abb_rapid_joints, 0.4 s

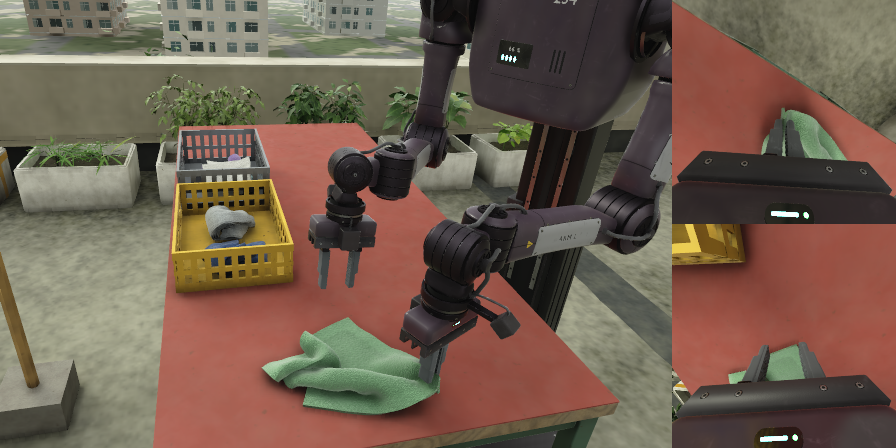R joints 1 1 -26 100 58 -92 83, 445 -125 872, 15 7 -99, -90 42 -10, 41. L joints 10 -2 -17 88 21 -98 84, 489 125 865, 0 -3 -100, 100 -5 0, 4. Torso joints 836. Base. Camera 985 420 1391, -62 -63 -47, -74 68 5
T_ROB_R: MoveAbsJ [1.0,1.4,-25.6,100.5,57.6,-92.1,83.0], vmax, fine, tool0;
T_ROB_R: g_MoveTo 41.5;
T_ROB_L: MoveAbsJ [9.7,-1.8,-16.8,88.3,20.7,-98.2,83.7], vmax, fine, tool0;
T_ROB_L: g_MoveTo 3.9;
Set_torso [835.6];
Set_base [0.0,0.0,0.0];

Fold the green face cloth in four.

T_ROB_R: MoveAbsJ [-0.3,2.4,-24.3,102.0,58.5,-92.0,83.1], vmax, fine, tool0;
T_ROB_L: MoveAbsJ [11.1,-2.9,-18.4,86.3,20.4,-97.9,84.0], vmax, fine, tool0;
T_ROB_L: g_MoveTo 0.0;
Set_base [0.0,0.0,2.2];
